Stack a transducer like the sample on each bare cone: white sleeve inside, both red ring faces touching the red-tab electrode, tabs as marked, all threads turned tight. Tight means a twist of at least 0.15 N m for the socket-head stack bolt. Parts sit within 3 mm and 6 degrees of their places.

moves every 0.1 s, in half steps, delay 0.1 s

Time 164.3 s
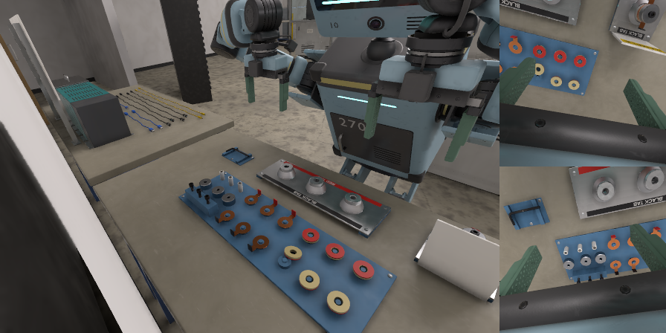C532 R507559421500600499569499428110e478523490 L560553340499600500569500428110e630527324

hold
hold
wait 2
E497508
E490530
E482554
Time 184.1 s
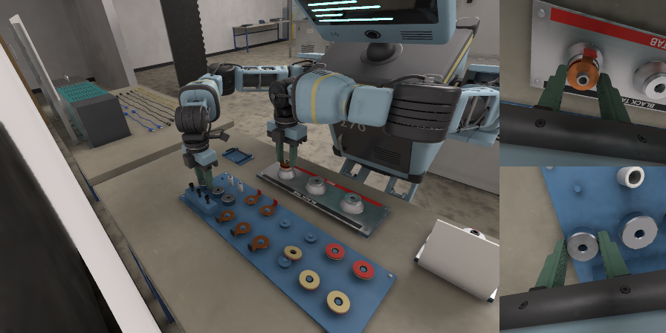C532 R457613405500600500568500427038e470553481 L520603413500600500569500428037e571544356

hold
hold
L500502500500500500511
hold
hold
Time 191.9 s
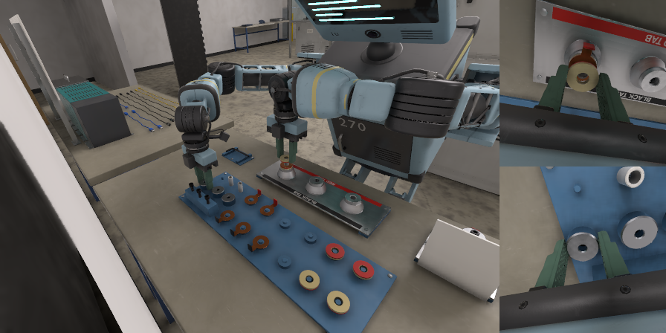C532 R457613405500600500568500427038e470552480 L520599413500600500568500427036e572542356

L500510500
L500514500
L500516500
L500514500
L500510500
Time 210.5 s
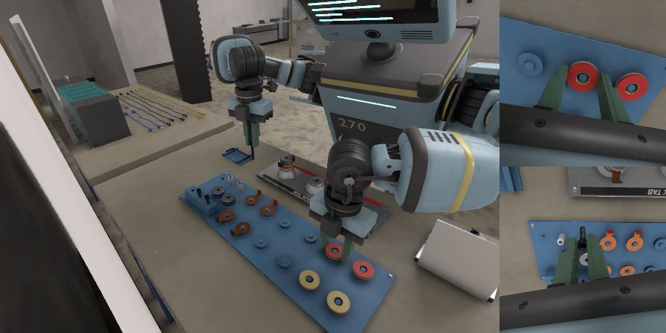C532 R501581408499600500585501447012e474534480 L537612338500600500569500427037e613554321

R591502529500488497500
R574502524500490500500e507484490
R554502519500492500500e508482491
R530500509e504494493
R510500504501498499500e500500497
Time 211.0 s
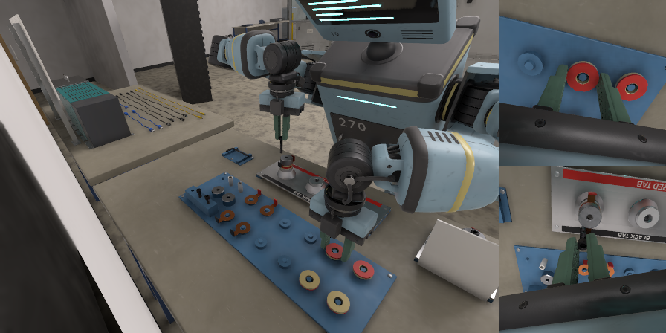C532 R518581414499600500589500454012e475532478 L537612338500600500569500427037e613554321

hold
hold
R507508498
R516514498
R514514500
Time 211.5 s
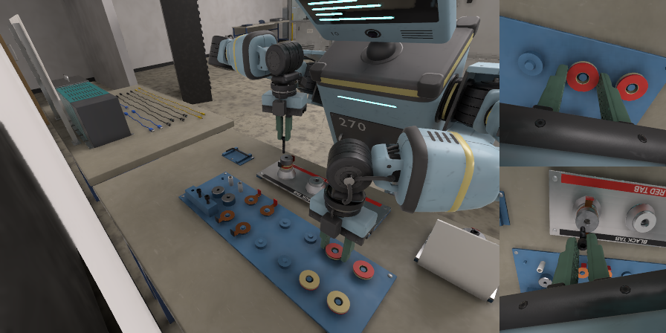C532 R520583414500600500589500455012e476532476 L537612338500600500569500427037e613554321

R507510498
R503508500
R500508500
R500508500
R500512500
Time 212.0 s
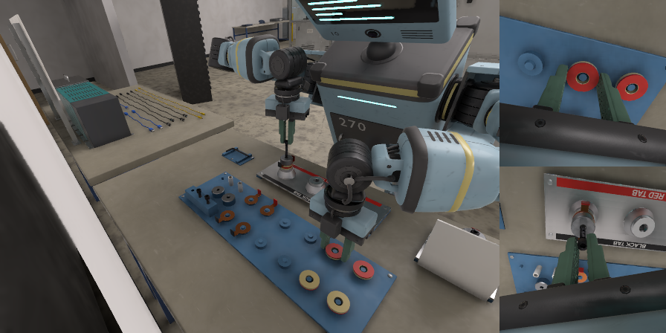C532 R521585414500600500589500455012e475533476 L537612338500600500569500427037e613554321

R500518500
R500524500
R500528500
R500528500
R500528500
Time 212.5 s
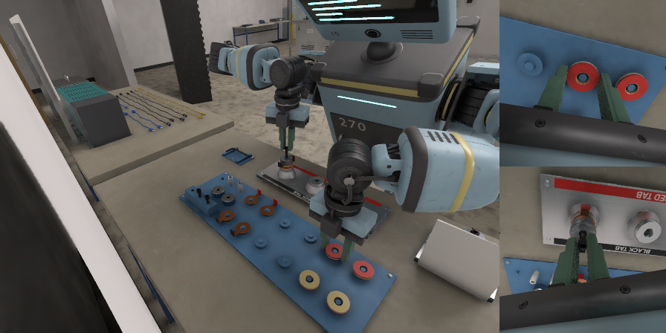C532 R521592414500600500589500455012e474536475 L537612338500600500569500427037e613554321

R500526500e497508500
R501520501e499502501
R500510500
R500504500
hold
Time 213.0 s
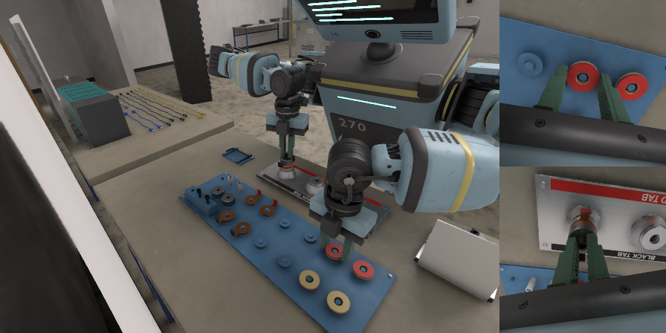C532 R521596414500600500589500455012e474538475 L537612338500600500569500427037e613554321

hold
R500502500500546500500
R500502500500592500500e504486501
R500502500500610500500
R500502500500610500500e507480501
R500502500500610500500
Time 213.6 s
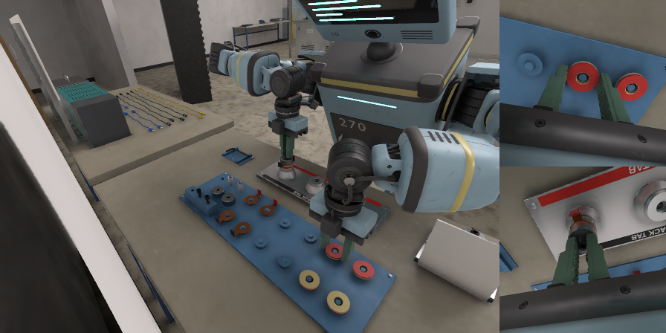C532 R521596413500600500553500415012e475535475 L537612338500600500569500427037e613554321

R500502500500612500500e508480500
R500502500501612501500
R499502501501610501500e510474501
R499502501500610500500
R499502501500610500500
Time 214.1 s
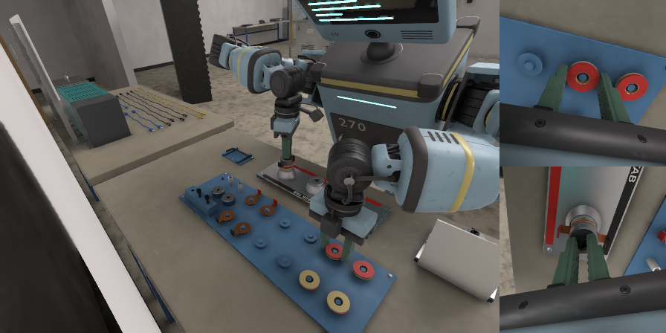C532 R521596413500600500445500416012e477528476 L537612337500600500569500427037e613554321

R499502501501610501500e511474500
R499502501501612501500
R499502501501612501500
R497502503501610501500e516472501
R497502503501610501500
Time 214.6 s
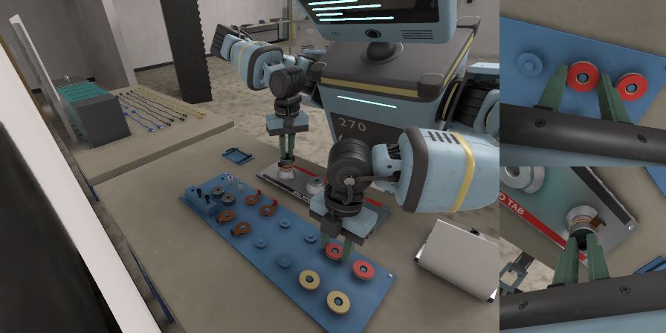C532 R521596413500600500400500505012e480522476 L537612337500600500569500427037e613554321

R499502504501610501500
R499502504501610501500e518470498
R499502504501610501500
R500502503501608501500
R500502503501606501500e507490498
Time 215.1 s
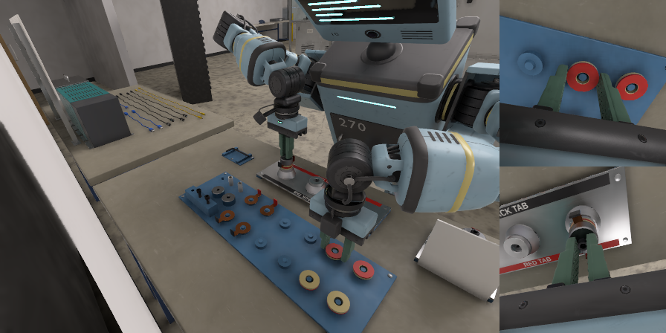C532 R520596413500600499453501588012e485514476 L537612337500600500569500427037e613554321

R500502503501606501500
R500502503500604500500e500504497
R500502503500596500500e486522500
R500502503501582499500e479534499
R500502503501550499500e484526499
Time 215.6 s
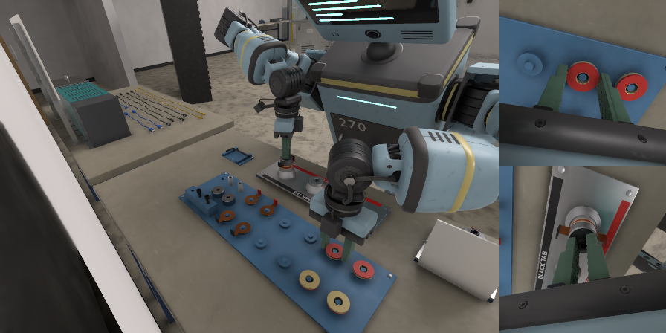C532 R520596413500600499543501590012e483517476 L537612337500600500569500427037e613554321

R500502503500520500500
hold
hold
R500502503503498500510
hold
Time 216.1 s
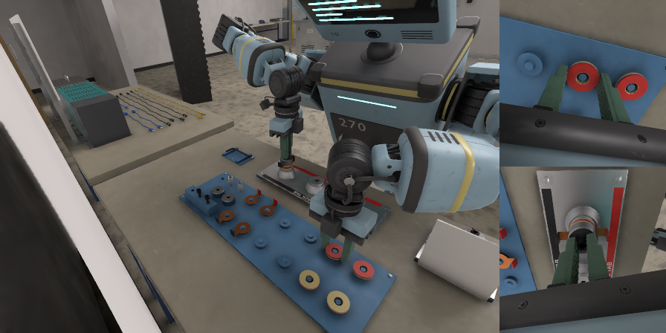C532 R520596413500600499557501582012e482518476 L537612337500600500569500427037e613554321

hold
hold
R500500497500496500500
R500498497500462500500
R501498499499420499500
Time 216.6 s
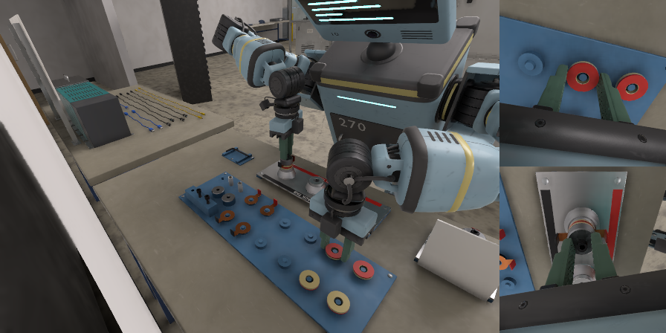C532 R520597414500600500556500583022e482518476 L537612338500600500569500427037e613554321

R501500499499396499500
R500500500500390500500e487524499
R500500500500390500500
R500500500500390500500
R500500500500390500500e490522499
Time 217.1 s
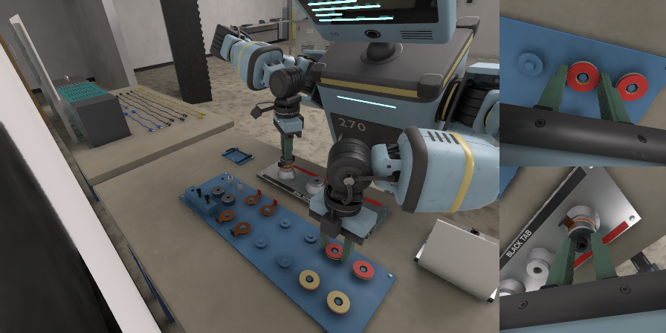C532 R520596413500600500460500592022e478527476 L537612338500600500569500427037e613554321

R500500500500390500500
R500500500501388499500
R500500500501388499500e491522497
R500500500499390499500
R500500500499390499500
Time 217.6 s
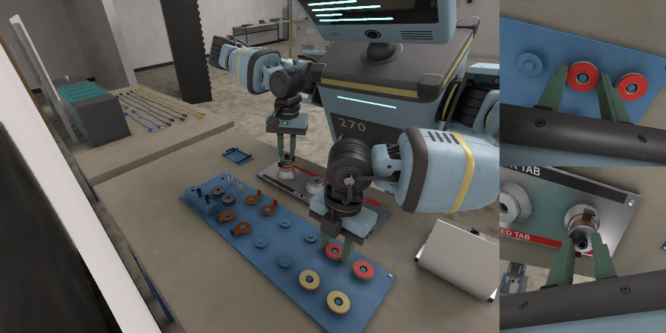C532 R520596413500600500401500511022e475533475 L537612337500600500569500427037e613554321

R500500500501390499500e493518499
R500500500500390500500
R501500499500390500500
R500500500500390500500e496518496
R500500500501390499500
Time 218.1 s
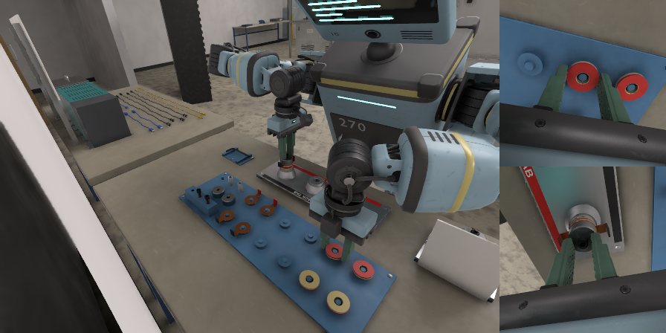C532 R520596413500600500431500427022e474537475 L537612338500600500569500427037e613554321

R500502500501388499500e496514499
R501500499499388499500
R500500500499390499500
R500500500500390500500e496516499
R500500500500390500500
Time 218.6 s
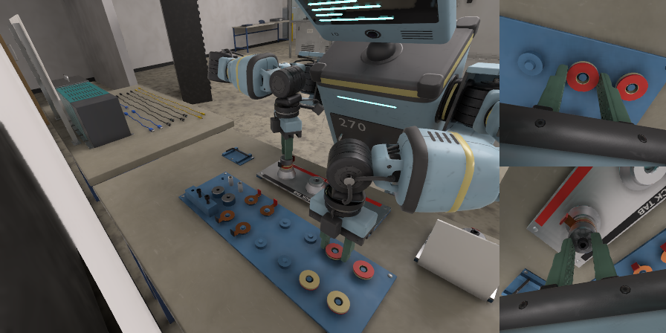C532 R520596413500600500538500407022e473543474 L537612338500600500569500427037e613554321

R500500500500390500500
R500502500501390499500e499514496
R500500500500388500500 Le500496500
R500500500500390500500
R500500500500400500500
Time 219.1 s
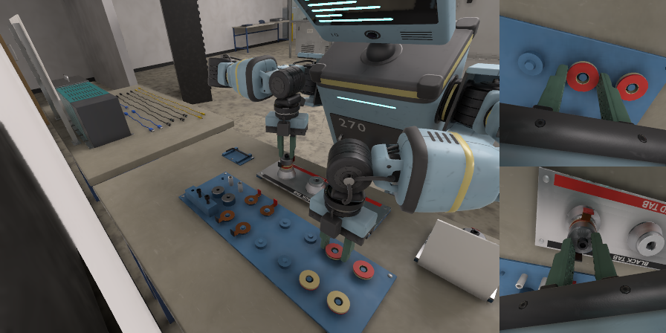C532 R520596413500600500599500485022e472547473 L537612337500600500569500427037e613553321

R500500500500412500500
R500500500500442500500e499502499
hold
hold
R500500500500500500478
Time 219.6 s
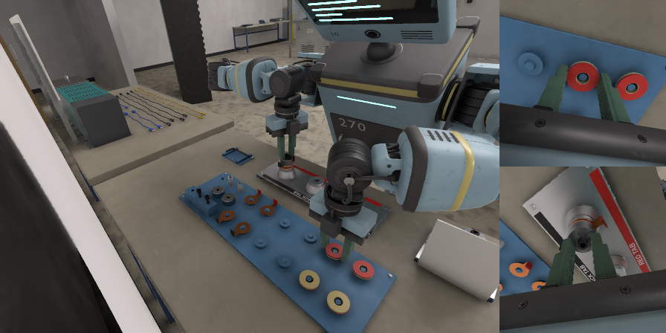C532 R520596413500600500592500538022e472549473 L537612338500600500569500427037e612553321

hold
hold
hold
R500500500500504500500
R500500500500538500500
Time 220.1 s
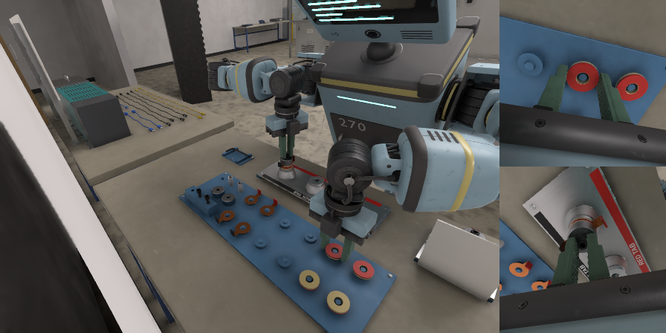C532 R520596413500600500592500538012e472549473 L537612338500600500569500427037e612553321

R500500500500582500500
R500500500500604500500e503484503
R500500500500608500500
R500500500501610501500
R500500500501612501500e503484500
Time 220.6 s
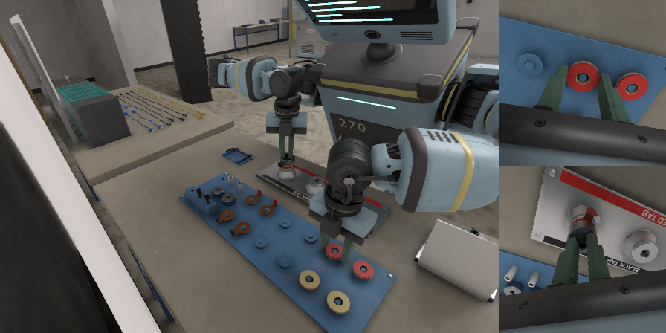C532 R520596413500600500591500460012e472546473 L537612338500600500569500427037e613553321

R500500500500612500500
R500500500499610501500e502480507
R500500500500610500500
R500500500500610500500e504480504
R500500500500610500500
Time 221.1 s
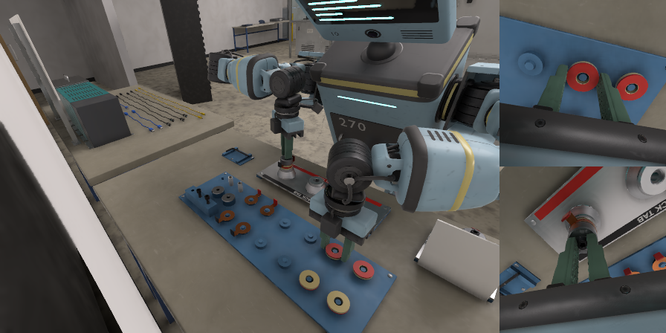C532 R520596413500600500522500402012e473542474 L537612338500600500569500427037e613553321

R500500500501610501500
R500500500501610501500e504476504
R500500500501612501500
R500500500500612503500
R500500500499610501500e506482503
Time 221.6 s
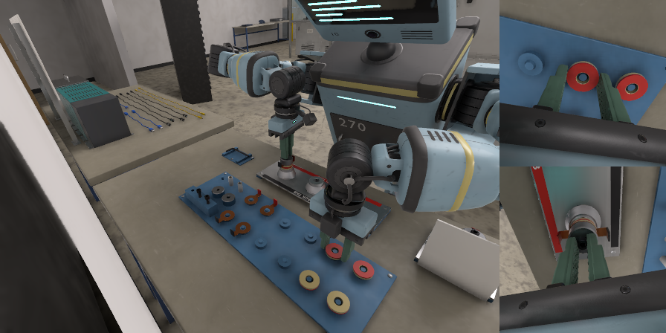C532 R520596413500600500427500432012e474536475 L537612338500600500569500427037e613553321

R500500500499610501500
R499500501500610500500e507478504
R499500501500610500500
R499500501501610501500
R499502501501612501500e511474500
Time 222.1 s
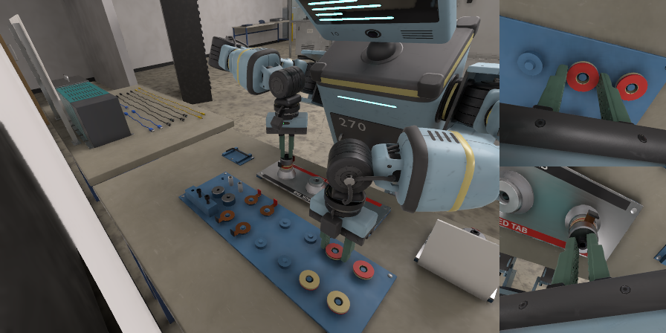C532 R520596413500600500407501538012e476531475 L537612337500600500569500427037e613553321

R500502500501612501500
R500502500501610501500
R499502501501610501500e510476501
R499502501500610500500
R499502501501610501500
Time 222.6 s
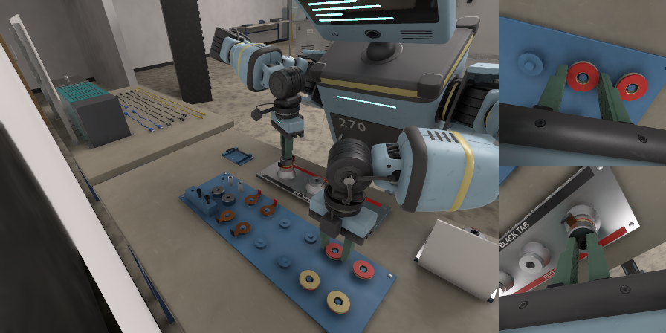C532 R520596413500600500476500597012e479525476 L537612338500600500569500427037e612553321

R499502501501610501500e517470500
R499502501501608501500
R500500500501574501500
R500500500500530500500
hold
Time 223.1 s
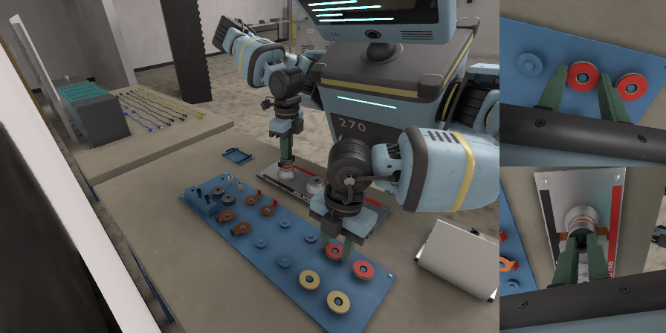C532 R520597413500600500565500576012e482518476 L537612338500600500569500427037e612553321

hold
R500500500501500501510
R500500500501500501509
hold
hold
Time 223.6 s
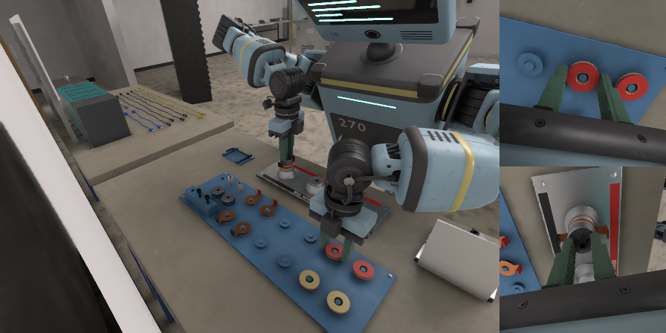C532 R520597413500600501565500576021e482518476 L537612338500600500569500427037e613553321

R500500500499482499500
R500500500499440499500
R500500500500404500500
R500500500500390500500e487522499
R500500500499390499500
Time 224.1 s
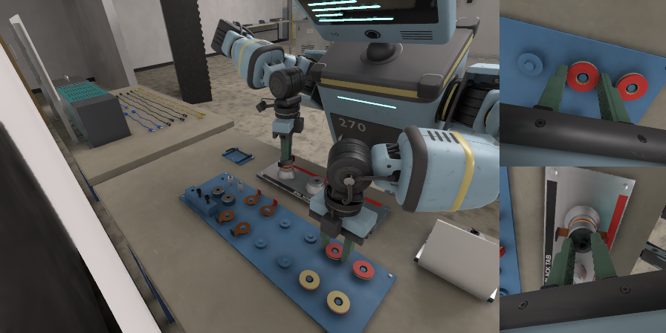C532 R520597413500600500530500595021e480522476 L537612338500600500569500427037e613553321

R500500500499390499500
R500502500500390500500e490520499
R500500500500390500500
R500500500500390500500
R500500500500390500500
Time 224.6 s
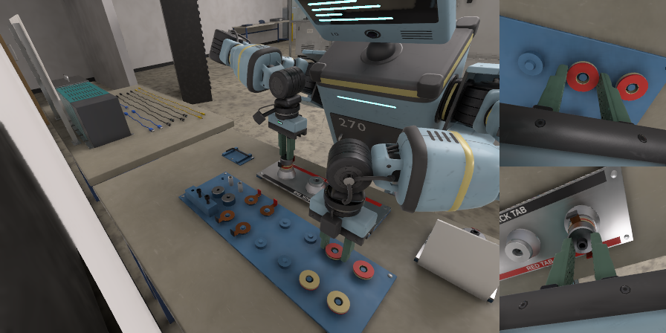C532 R520597413500600500426500568021e477530475 L537612337500600500569500427037e613553321

R500500500500388500500e493518499
R500500500500388500500
R500500500501390499500
R500500500501390499500e492520500
R500500500499390499500
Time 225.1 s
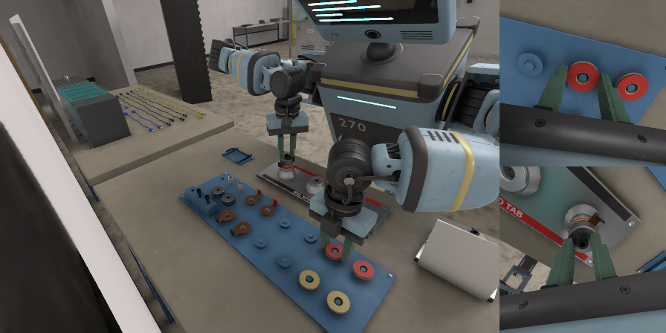C532 R520597413500600500404500471021e475535475 L537612338500600500569500427037e613553321

R500500500499388499500e497516497
R500502500500390500500
R500500500500390500500
R500500500501390499500e497518494
R500500500500390500500
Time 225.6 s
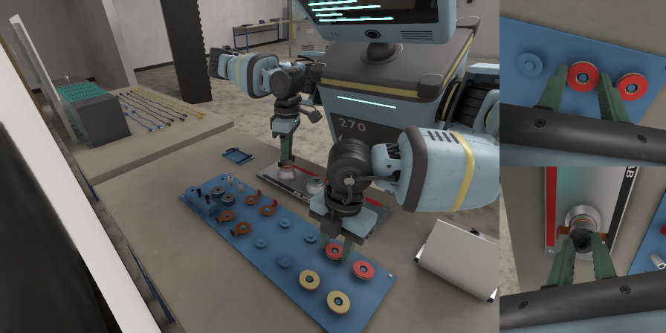C532 R520597413500600500467500406021e473540474 L537612338500600500569500427037e613553321

R500500500500388500500
R500500500500388500500e497516497
R500500500501390499500
R500500500501390499500e497514497
R501500499500390500500
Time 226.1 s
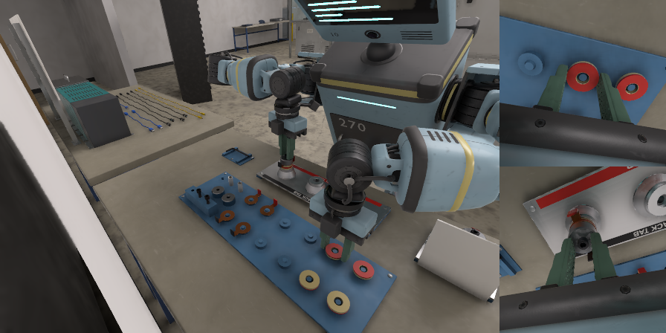C532 R520597414500600500572500431021e472545473 L537612338500600500569500427037e613553321

R500500500500390500500e497510500
R501502501500390500500
R500500500500390500500
R500500500500408500500e497510497
R500500500501450499500
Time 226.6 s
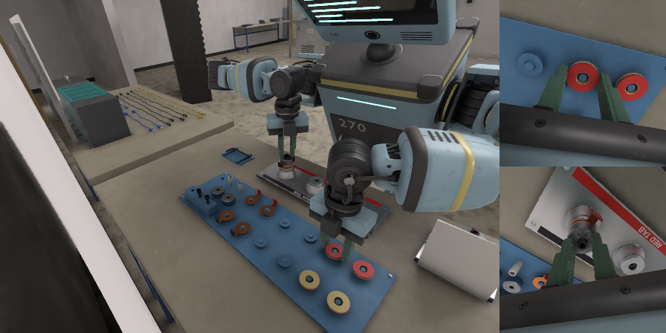C532 R520597413500600500597500525021e472549473 L537612338500600500569500427037e613553321

hold
R500500500500498500500
R500500500500500500479
hold
hold
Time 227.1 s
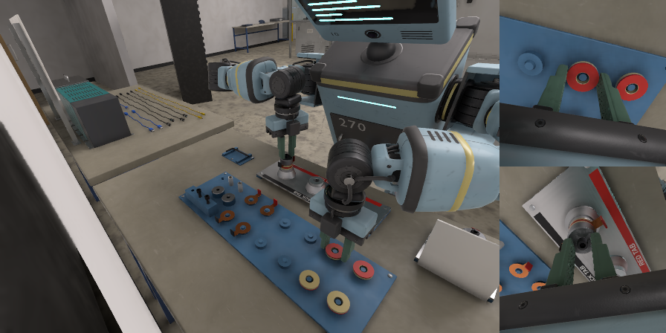C532 R520597413500600500593500538014e472549473 L537612338500600500569500427037e613553321

hold
R500500500500518500500
R500500500500560500500
R500500500499596501500e501486504
R500500500499608501500
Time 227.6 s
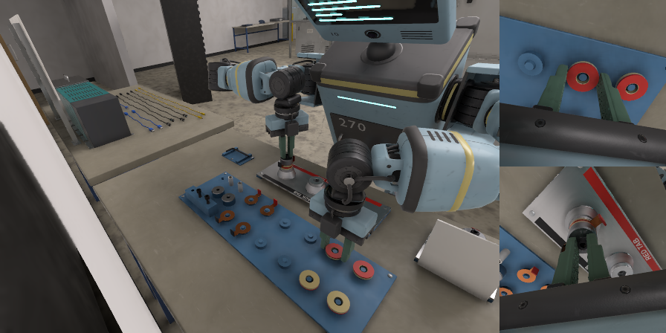C532 R520597413500600500600500509012e472548473 L537612338500600500569500427037e612553321

R500500500500610500500
R500500500500610500500e503482503
R500500500500612500500
R500500500500612500500e504482501
R500500500500610500500
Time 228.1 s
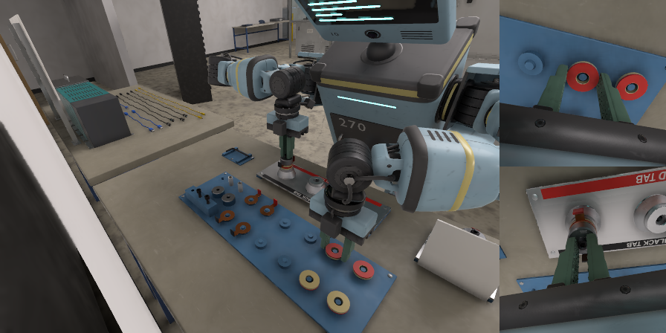C532 R521597413500600500558500419012e473543474 L537612338500600500569500427037e613553321

R500500500501610501500e503480503
R499500501501610501500
R499500501500610500500
R499500501500610500500e504482504
R499500501501612501500
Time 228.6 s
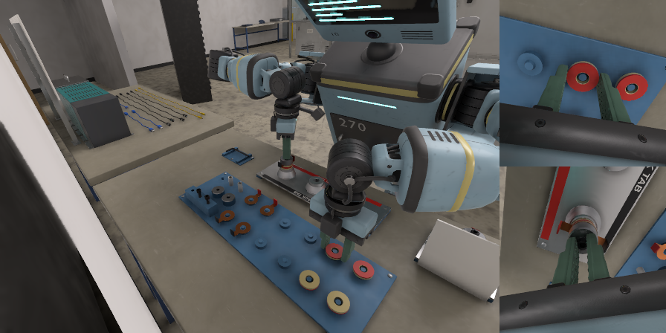C532 R521597413501600500460500408012e474539475 L537612337500600500569500427037e613553321

R499500501501612501500e506478503
R499500501501610501500
R499500501501610501500
R499500501501610501500e507478501
R499502501500610503500
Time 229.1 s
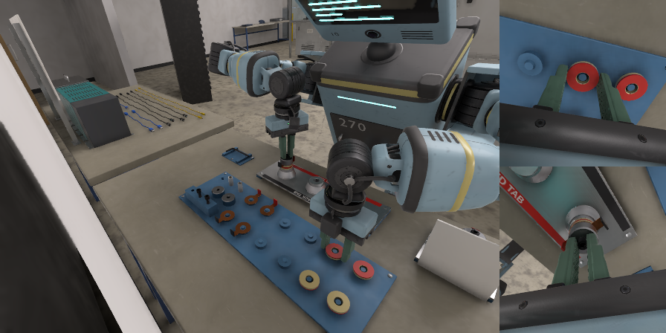C532 R520597413501600500401501488012e475534475 L537612337500600500569500427037e613553321

R499502501500610503500e510474501
R500502503501610501500
R500502503501610501500
R500502503501610501500e510474501
R500502503500612500500
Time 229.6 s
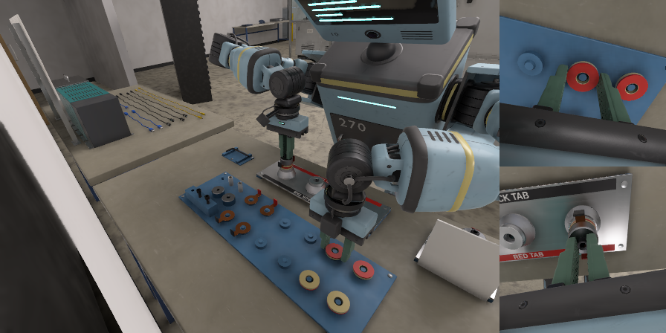C532 R520597413500600500439500579012e478527476 L537612337500600500569500427037e612553321

R500502500500612500500
R500502500501610501500e513474498
R500502500501610501500
R500502500500610500500
R500500500500594500500e513476501
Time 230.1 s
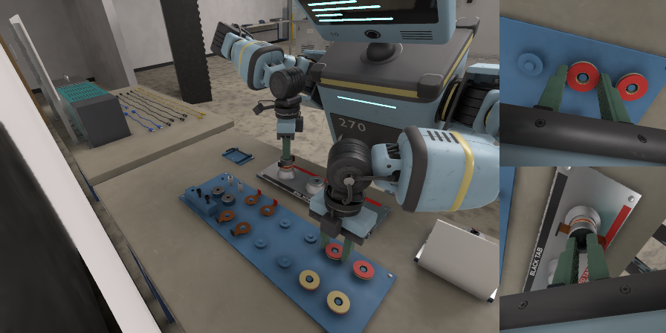C532 R520597413500600500528500596012e480522476 L537612338500600500569500427037e612553321

R500500500500550500500
hold
R500500500500502500500
hold
hold
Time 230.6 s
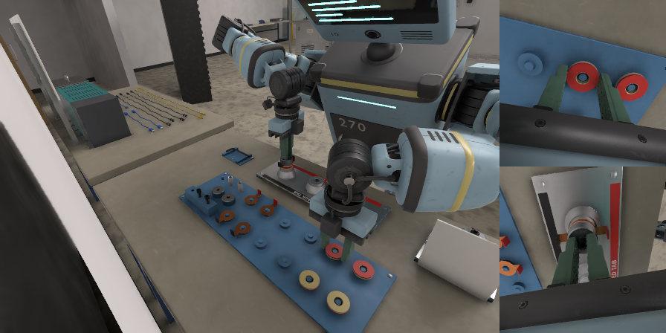C532 R520597413500600500566500575012e482519476 L537612338500600500569500427037e613553321

R500500500500500500510
hold
hold
hold
R500500500500482500500
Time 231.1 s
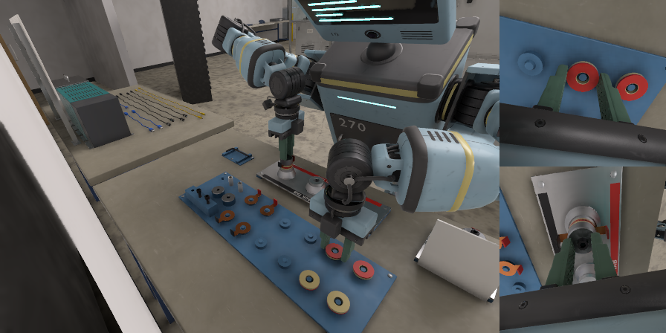C532 R520597413500600500566500575022e482519476 L537612338500600500569500427037e613553321

R500500500500440500500
R500500500500404500500
R500500500501390499500e487524499
R500500500501390499500
R500500500499390499500
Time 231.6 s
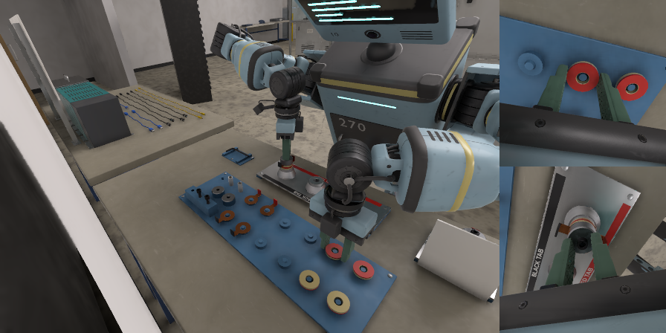C532 R520597413500600500500500600022e479525475 L537612338500600500569500427037e612553321

R500502500499390499500e489522500
R500502500500390500500
R500500500500388500500
R500500500500390500500e492520500
R500500500500390500500
